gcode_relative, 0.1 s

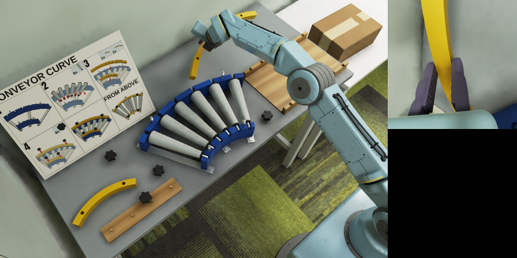R 868 -45 86, 50 -7 -86, -80 -43 -42, 19. Base. Camera 195 553 993, 40 -32 -86, -62 -78 0

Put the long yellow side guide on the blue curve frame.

G91 G1 X-9.6 Y3.8 Z10.8 A-0.6 B1.8 C-1.2 S0.0
